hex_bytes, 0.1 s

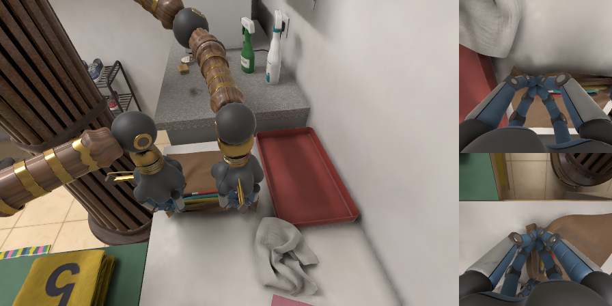R -197 549 308, 0 100 -1, 63 0 77, 0, tips 0 -6 180, 10 2 182, -5 11 180, -12 0 173. L -2 551 322, 0 100 -1, -64 0 -77, 2, tips 0 14 178, 10 1 178, -4 -8 178, -13 2 172. Base. Camera 1419, -4 74 68, 100 5 0

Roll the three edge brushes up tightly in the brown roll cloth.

8168167F27E680E7FDFFF8008008008008008008008008008008008007F57F07F5800800800FFF800800800800800800800800800800800800800800800
